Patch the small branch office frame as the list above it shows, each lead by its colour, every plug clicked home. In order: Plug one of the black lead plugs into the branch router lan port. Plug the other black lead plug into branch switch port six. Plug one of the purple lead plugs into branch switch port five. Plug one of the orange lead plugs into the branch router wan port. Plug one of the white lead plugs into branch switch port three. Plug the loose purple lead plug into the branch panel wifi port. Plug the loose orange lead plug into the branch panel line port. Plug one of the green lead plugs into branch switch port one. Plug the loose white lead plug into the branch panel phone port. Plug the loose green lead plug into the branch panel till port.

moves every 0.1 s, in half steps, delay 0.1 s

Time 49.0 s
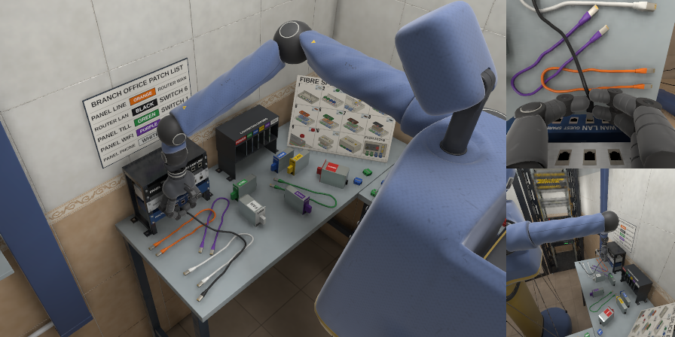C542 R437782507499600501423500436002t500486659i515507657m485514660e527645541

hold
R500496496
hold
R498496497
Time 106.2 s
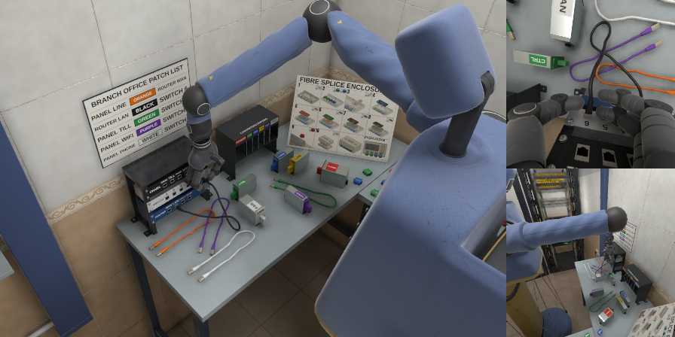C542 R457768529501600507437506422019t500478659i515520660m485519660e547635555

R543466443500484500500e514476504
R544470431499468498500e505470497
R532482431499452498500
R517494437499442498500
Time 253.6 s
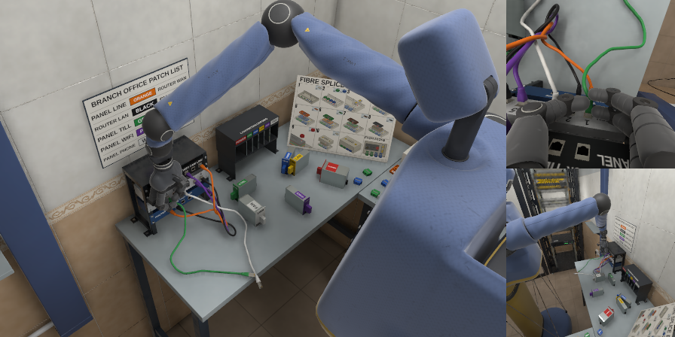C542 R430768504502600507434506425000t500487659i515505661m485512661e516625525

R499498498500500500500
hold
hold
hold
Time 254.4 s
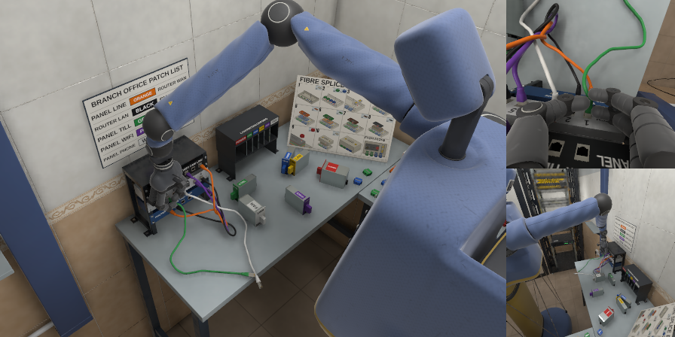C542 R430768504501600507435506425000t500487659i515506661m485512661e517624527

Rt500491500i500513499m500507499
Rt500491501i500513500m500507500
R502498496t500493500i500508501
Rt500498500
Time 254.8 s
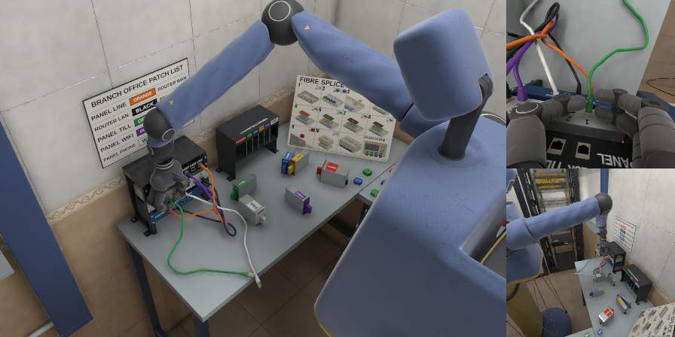C542 R430768504500600507435506424015t500480659i515517659m485518660e518624527

Rm500500501
Rt500501500m500499500
hold
hold
R506482487
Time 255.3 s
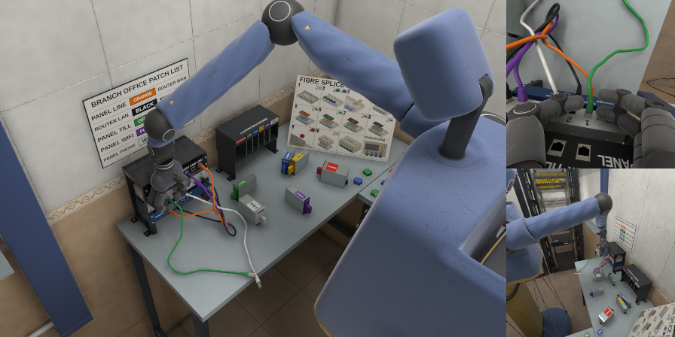C542 R430768504500600507435506424019t500479659i515520660m485519660e518624527

R515466478500498500500
R528460465498484501500e514468504
R540466454496470500500e521464509
R547474450491456501500e526466513
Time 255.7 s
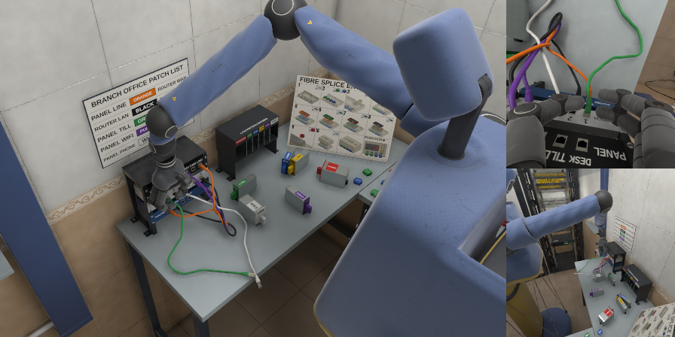C542 R433763500500600507438505421018t500479659i515520660m485519660e520619528

R550484446489448501500
R549494449489446501500
R548502452490444499500
R546508455489444497500e510490506
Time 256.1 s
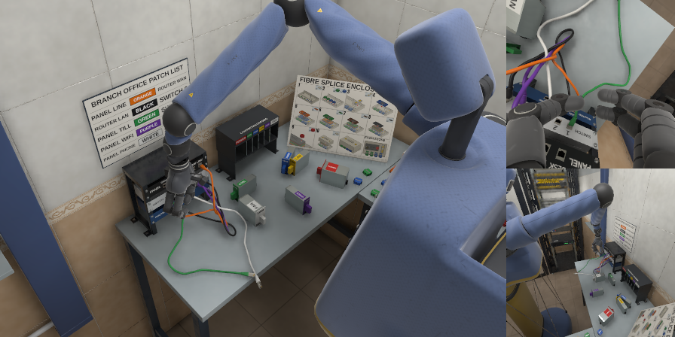C542 R443760490497600501469500405018t500479659i515520660m485519660e526612531

R544512456489444497500
R544516461489446497500
R544522463489446497500
R543530466489446497500
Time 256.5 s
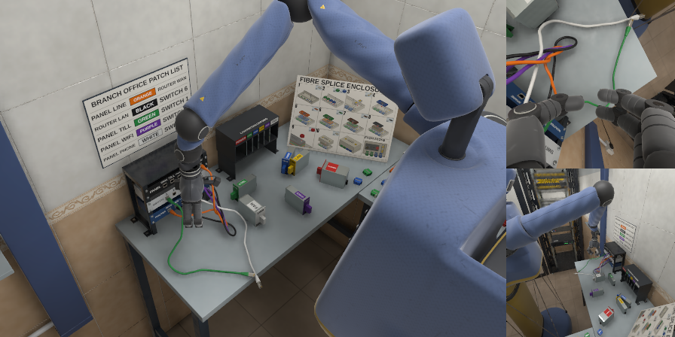C542 R453763481500600493510493401018t500479659i515520660m485519660e528610531

R542536469490446494500e494540513
R540542470490446494500e486550508
R539548471490446494500e487554510
R538552474492446493500e480558502
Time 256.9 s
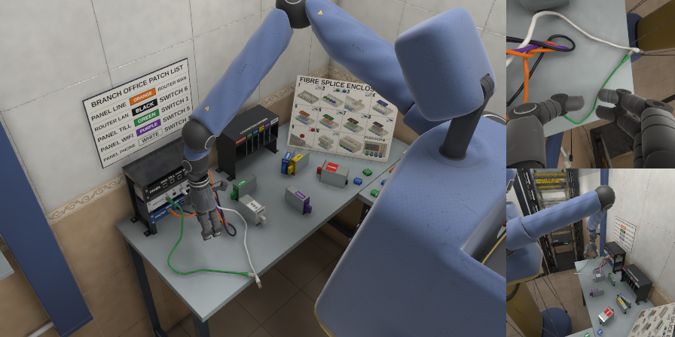C542 R462770475508599487547485413018t500479659i515520660m485519660e526616533

R538554474492446493500e472558491
R534556476493448492500e472562491
R528554480494454494500e472560488
R521556481497462495500e470560485
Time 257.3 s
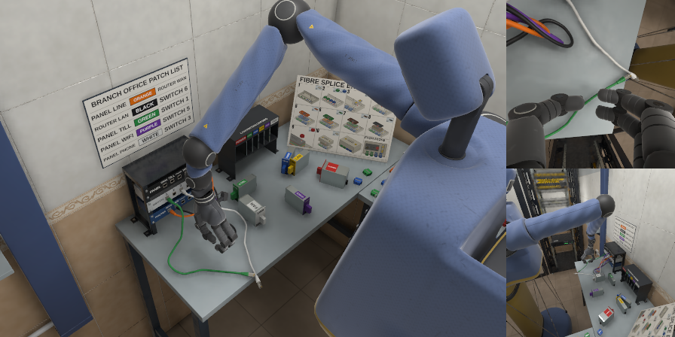C542 R470782470518597486575477438018t500479659i515520660m485519660e522627532

R514554485498470497500e474566487
R509550488498478497500e482562492
R505540493501486497500e481544488
R502532492
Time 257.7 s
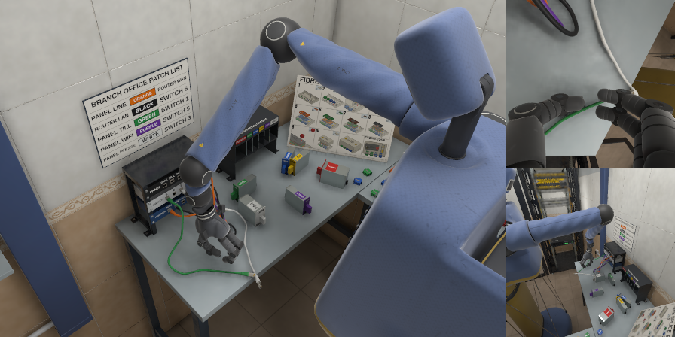C542 R473794467525596488587473458018t500479659i515520660m485519660e517639530

R501524490500498500500
R502518492
hold
hold
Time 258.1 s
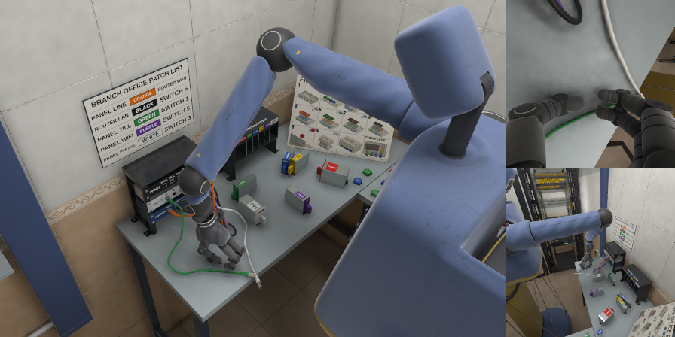C542 R474799466526596488588472461018t500479658i515520660m485519660e515644528

hold
R501498474502494499500
R502498451502488499500
R501500437500484500500
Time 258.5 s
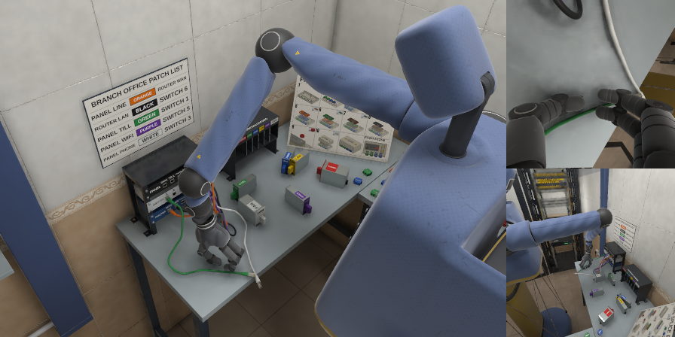C542 R474799463526596490589472463018t500479658i515520660m485519660e514644527

R503500436500484500500e475522468
R504498438500484500500t500499501e481532479
R502498439500486500500e479530475
R500500440499486498500e472520463
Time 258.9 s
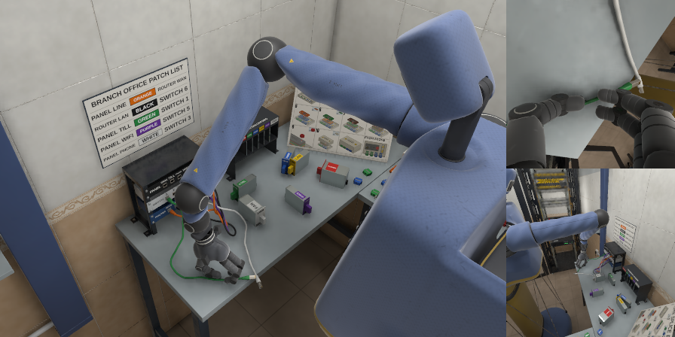C542 R474799451526596493593473474018t500479659i515520660m485519660e508648521

R503502436499484498500e474528467
R503500436500484500500t500499501e479540475
R501500442500486500500e477532472
R501500462500490500500e484514477
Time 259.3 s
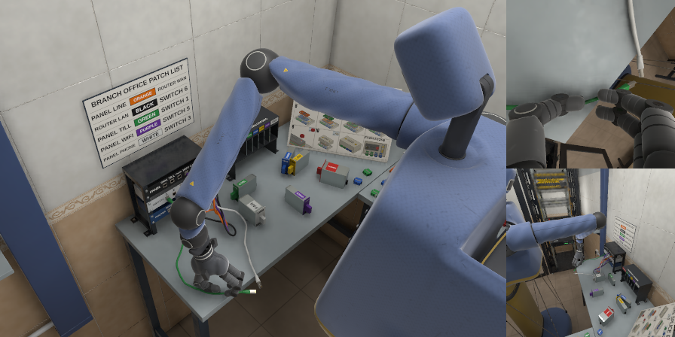C542 R474800439527596496595473484018t500480658i515520660m485519660e504653514

hold
hold
hold
hold
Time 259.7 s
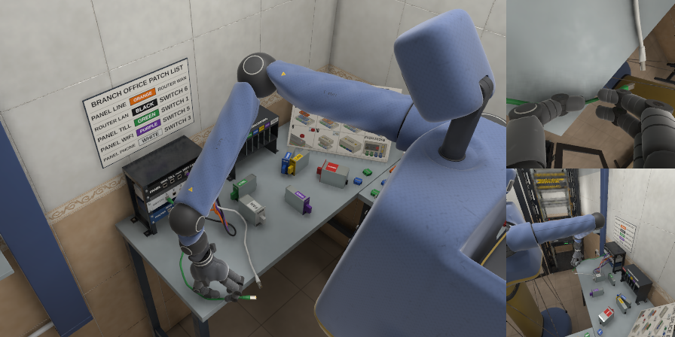C542 R474800436527596496595473487018t500480658i515520660m485519660e502654512

R502484503t500498501
R505468513501496502500
R517458530502486508500t500499501
R533456546502476515500
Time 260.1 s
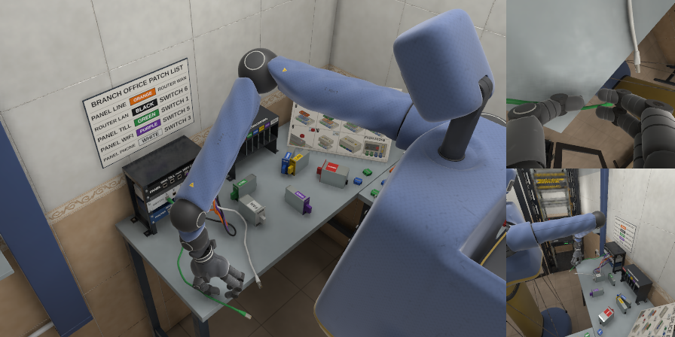C542 R475796438526597497596474489019t500478659i515520660m485519660e503652513

R546462564500466521500t500501500
R557472571497460523500t500501499
R561486571497462523500e569458576
R557498564497466518500
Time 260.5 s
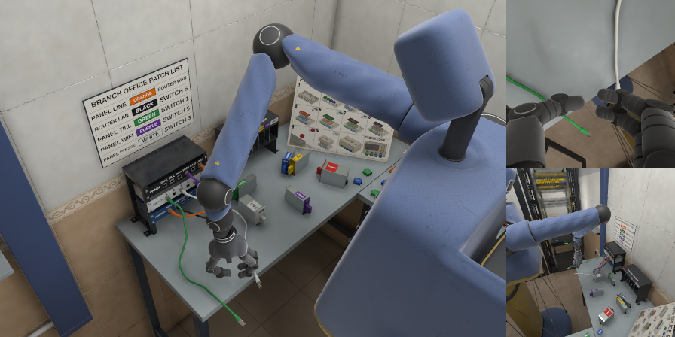C542 R485789451511599501598489514019t500479659i515520660m485519660e512640524

R551508554496470514500
R541514543497476511500
R529518527499482505500
R519520517499488503500e529530530
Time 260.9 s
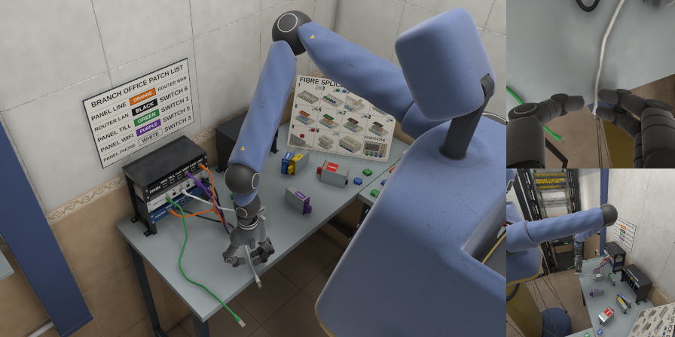C542 R494791463501600500594499534018t500479658i515520660m485519660e525637538

R507514505500494500500e520532523
Re512520514
R501498497
hold
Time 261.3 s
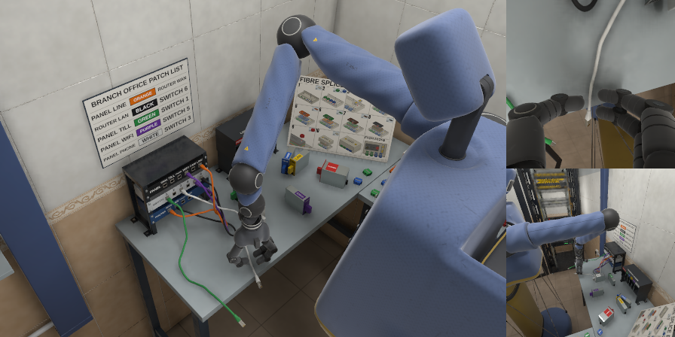C542 R496794464500600500593500538018t500479658i515520660m485519660e529641542

hold
hold
R508504482512500509500t500501500i500499500m500499500
R516510463522498518500t500503499i500498499m500497499
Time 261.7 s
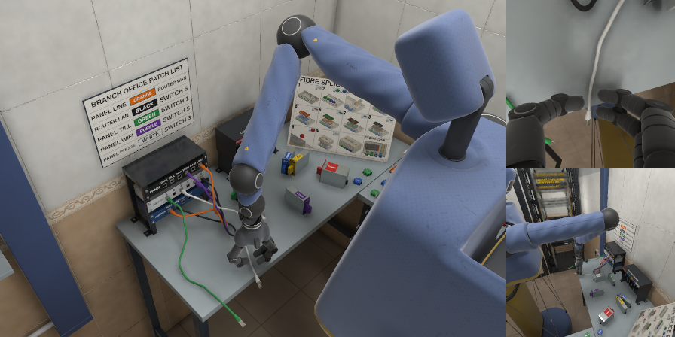C542 R496794464500600501593500537018t500479658i515520660m485519660e529641542

R520514450527496524500t500501500i500499500m500499500
R518516455527496524500t500503499i500498499m500498499
R515522466523496519500t500499500i500500501m500499500
R510524478515498514500t500502499i500498499m500498499e454550448
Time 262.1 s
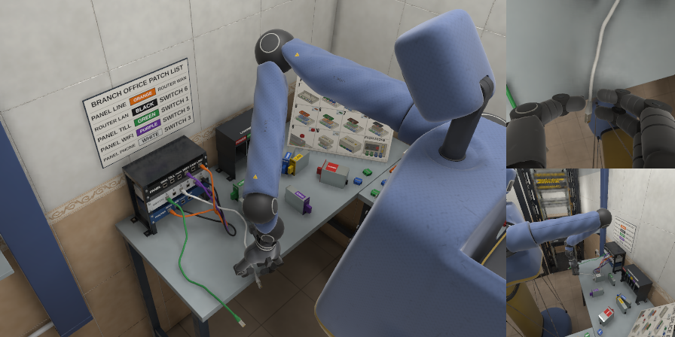C542 R499797456484597518591507541014t500481658i515518659m485517659e513645527

R506520490t500500501i500499501m500500501e486552487
R504514495504500502500t500501500i500499500m500499500e503546510
R502506499t500500501m500501501
hold
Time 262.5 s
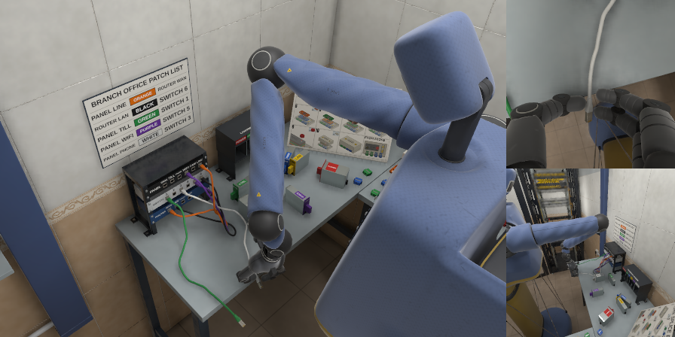C542 R500801455479595523590510541013t500482658i515517660m485516660e508655521

hold
Rt500504500i500496500m500496500
Rt500502499i500499500m500498499
Rt500506497i500496498m500495498
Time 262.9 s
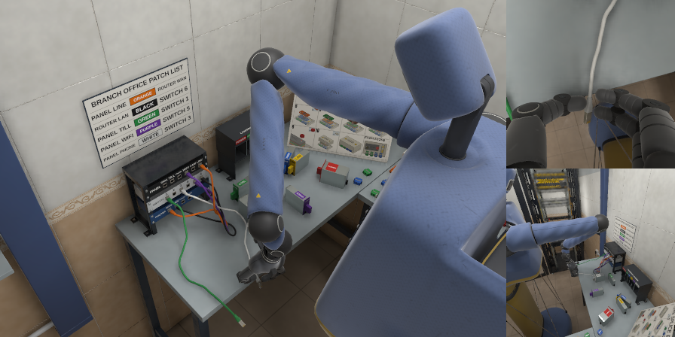C542 R500802454479595523590510542009t500484659i515516660m485515660e508655521

Rt500500499i500499500m500499500
Rt500503499i500497499m500497499
Rt500505497i500496498m500494497
Rt500506497i500495498
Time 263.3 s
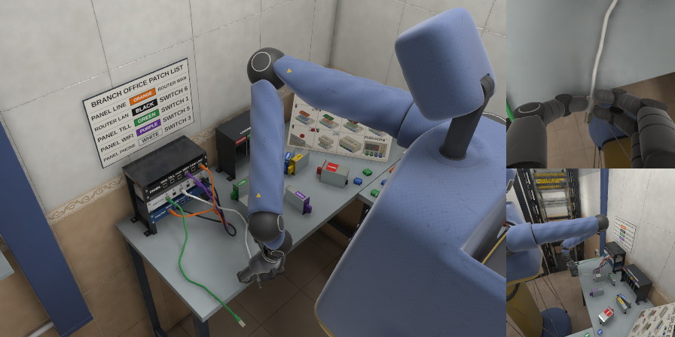C542 R500802455479595523590510542006t500486657i515513659m485514660e508655521

hold
Rt500505498m500494498
Ri500498500
Rt500504498i500499500m500495498
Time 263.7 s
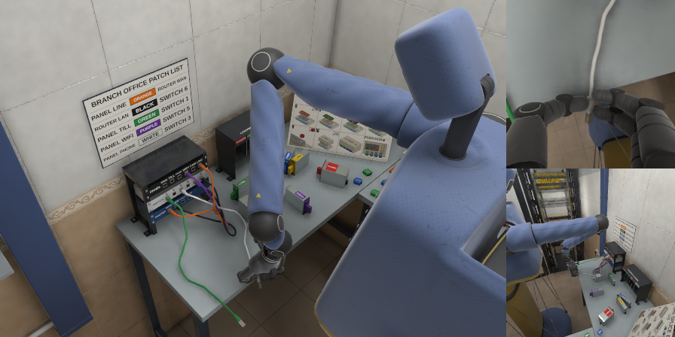C542 R500802455479595523590510542004t500486658i515511658m485514660e508655521

Rt500502499i500500501m500497499
R505498493t500501500i500501501
R511498487
R515496482
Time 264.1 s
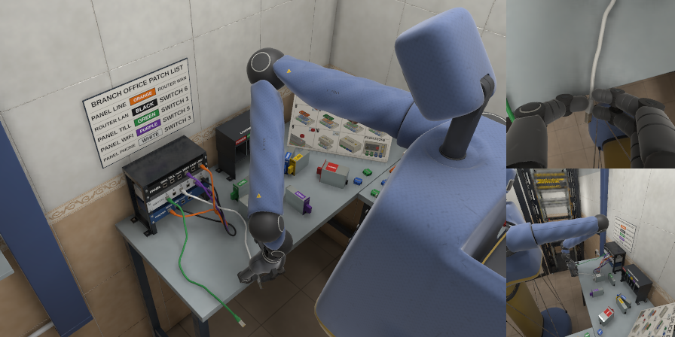C542 R501802454479595523590510542004t500486658i515511659m485513660e508655520

R516496479
R516498479i500501501m500498500
R513498483t500501500
R509498488
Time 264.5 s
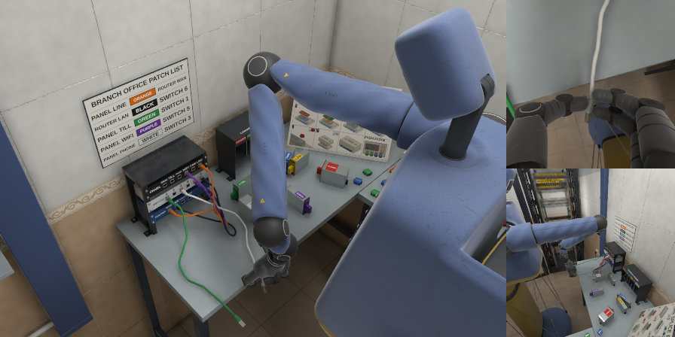C542 R504801451479595523590510542004t500486659i515512660m485513661e506657517

R507498492
Rm500499499
Rt500500499i500501500
hold
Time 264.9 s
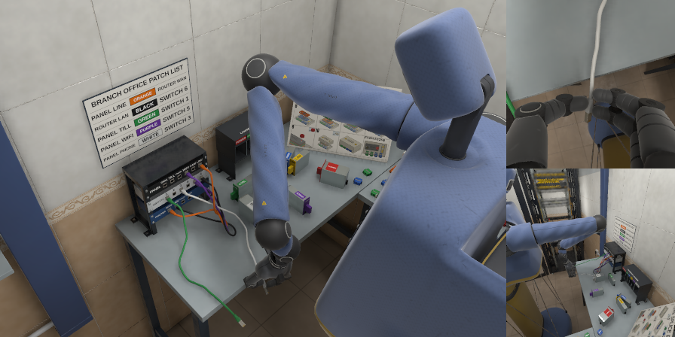C542 R505801450479595523590510542005t500486659i515512660m485513661e504657516

hold
hold
hold
Rt500499500m500501500
Rt500498500i500502500m500503500
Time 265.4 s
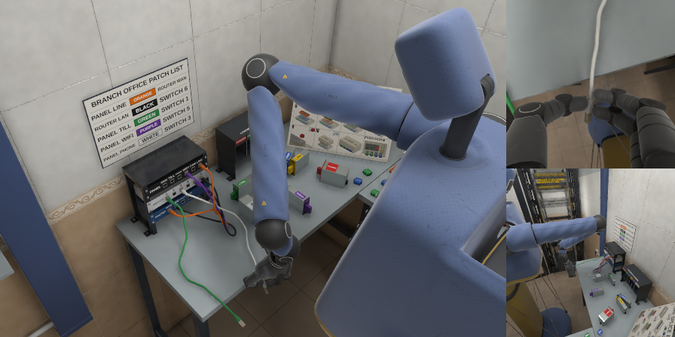C542 R505801450479595523590510542005t500485658i515513660m485513660e504657516

Rt500497500i500503500m500503500
hold
Rt500496500i500504500m500504500
Rt500498500
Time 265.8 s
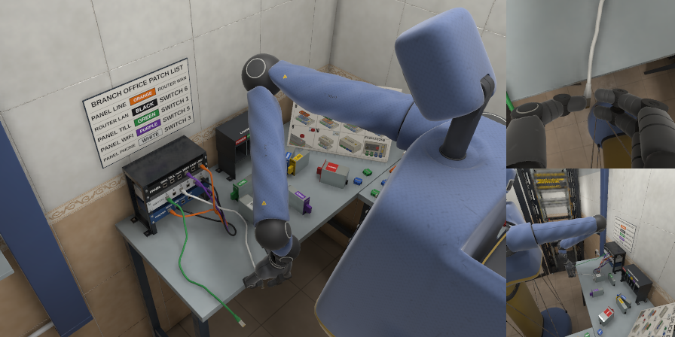C542 R505801450479595523590510542011t500482659i515515660m485516660e504657516

R501496497t500498500i500503500m500503500
R501494495i500502500
R501492495t500499500
hold
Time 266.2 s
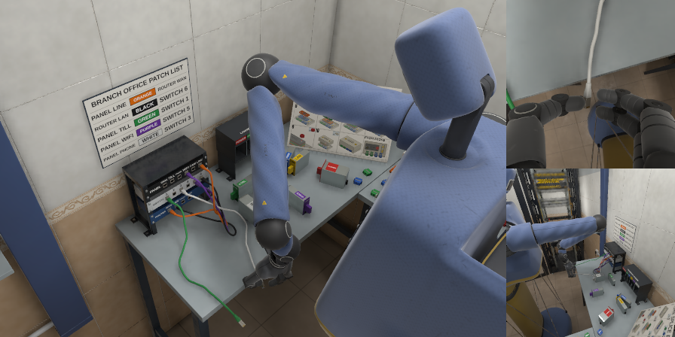C542 R505801449479595523590510542017t500480658i515519660m485519660e504657515

hold
hold
R502492499494500506500
R504486500489502513500
R507488505482502522500
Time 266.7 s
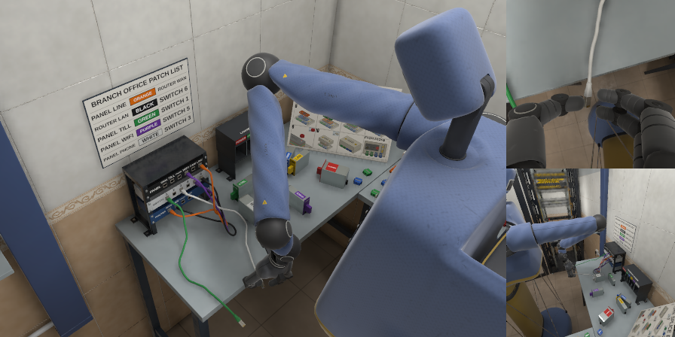C542 R505800449478595522590512541018t500479658i515519660m485519660e505657517

R506494506478504526500e592528609
R506498510477504529500e607526614
R503498510478504531500e618524614
R503498505481504527500e625530606
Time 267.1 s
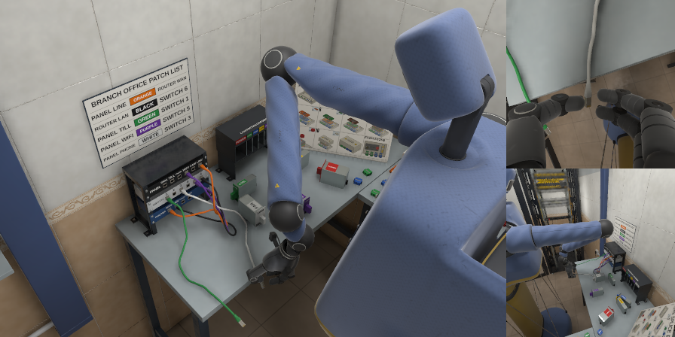C542 R506799450462592509588532536018t500479658i515519660m485519660e520660534

R501500502485504522500e627544598
R500500500486504520500
R499500503488504519500
R499500503488504519500e678594585
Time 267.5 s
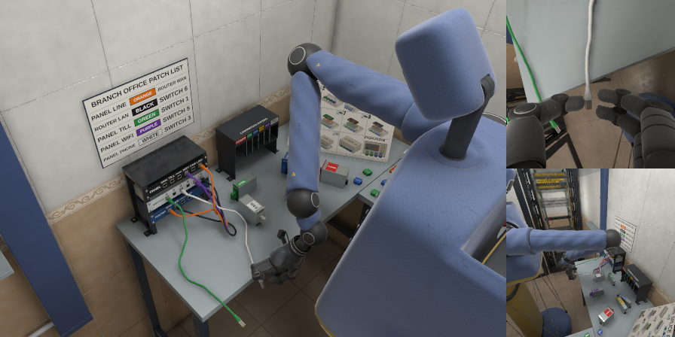C542 R506799451448585501582549529018t500479658i515519660m485519660e542668552

R498498504489504518500e687610568
R498498504490504519500e693622551
R498500504490504522500e683624529
R496502505489504525500
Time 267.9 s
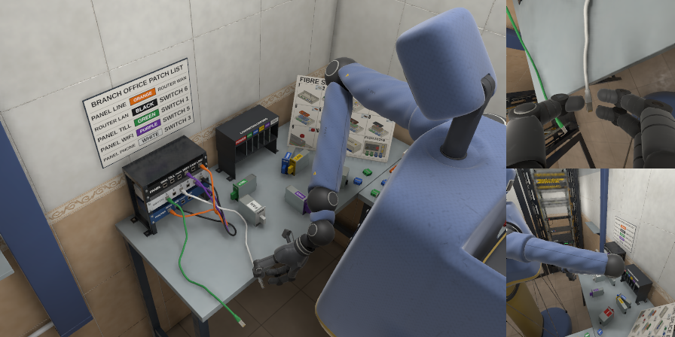C542 R506800452439579497577560522018t500479658i515519660m485519660e574688565

R496504505490506522500e636598500
R496502505490506519500
R498500504495504515500e581554493
hold
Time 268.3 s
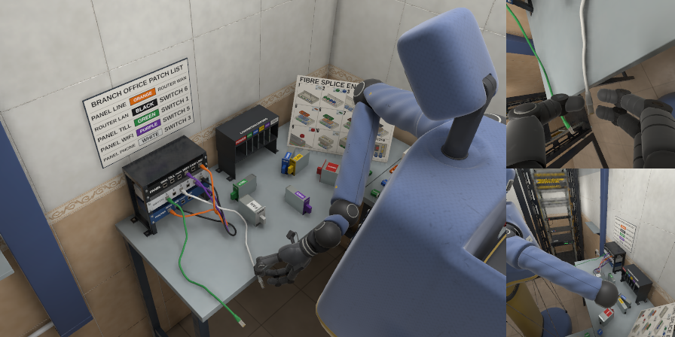C542 R505800453429570494569571515018t500479658i515519660m485519660e598707565

hold
hold
R498500497499500503500i500501500
R498502497495500507500t500498500i500502500m500502500e550524494
